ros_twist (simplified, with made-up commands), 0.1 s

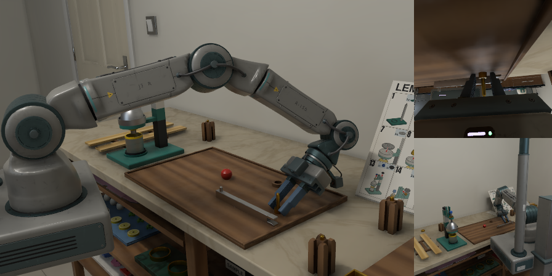R 550 -121 23, -79 -8 -61, 10 -99 0, 29. Camera 77 -929 486, 34 89 -30, 93 -37 -6

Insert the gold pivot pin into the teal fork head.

twist: {linear: {x: 0.000, y: 0.000, z: 0.000}, angular: {x: -0.03, y: 0.03, z: 0.00}}
gripper: {position: 0.014}
